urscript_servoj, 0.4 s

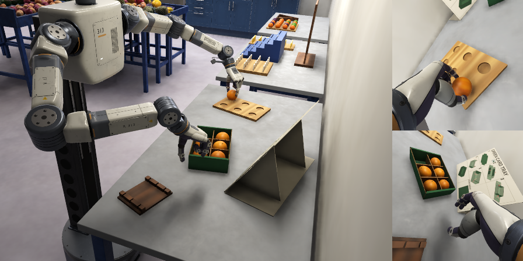R joints 50 50 -58 100 73 -57 -12, 553 -182 1002, 0 0 -100, 61 79 0, 60, tips 15 9 124, 23 84 125, 6 84 125, -10 41 66, -22 39 60. L joints 45 72 -71 49 138 -51 -83, 488 620 909, -1 0 -100, -84 54 1, 33, tips 15 -13 125, 15 -79 126, 6 -44 67, -10 -40 59, -21 -39 53. Torso joints 829. Base. Camera 862 -1040 1624, -29 82 -50, 94 35 4
servoj([0.8678, 0.8797, -1.0146, 1.7532, 1.2743, -0.9926, -0.2100]) # right
rq_move(96) # right
set_thumb([0.015, 0.009, 0.124]) # right
set_index([0.023, 0.084, 0.125]) # right
set_middle([0.006, 0.084, 0.125]) # right
set_ring([-0.010, 0.041, 0.066]) # right
set_little([-0.022, 0.039, 0.060]) # right
servoj([0.7860, 1.2560, -1.2403, 0.8573, 2.4100, -0.8875, -1.4462]) # left
rq_move(166) # left
set_thumb([0.015, -0.013, 0.125]) # left
set_index([0.015, -0.079, 0.126]) # left
set_middle([0.006, -0.044, 0.067]) # left
set_ring([-0.010, -0.040, 0.059]) # left
set_little([-0.021, -0.039, 0.053]) # left
set_torso([0.829])
set_base([0.000, 0.000, 0.0000])

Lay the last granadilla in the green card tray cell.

servoj([0.8663, 0.8813, -1.0142, 1.7538, 1.2753, -0.9911, -0.2114]) # right
rq_move(97) # right
set_ring([-0.010, 0.041, 0.065]) # right
set_little([-0.021, 0.039, 0.060]) # right
servoj([0.8631, 1.3996, -1.2469, 1.1295, 2.2868, -0.8525, -1.2308]) # left
rq_move(205) # left
set_thumb([0.016, -0.026, 0.123]) # left
set_index([0.016, -0.066, 0.124]) # left
set_middle([0.006, -0.044, 0.064]) # left
set_ring([-0.010, -0.041, 0.057]) # left
set_little([-0.021, -0.040, 0.052]) # left
set_base([0.000, 0.000, -0.0001])
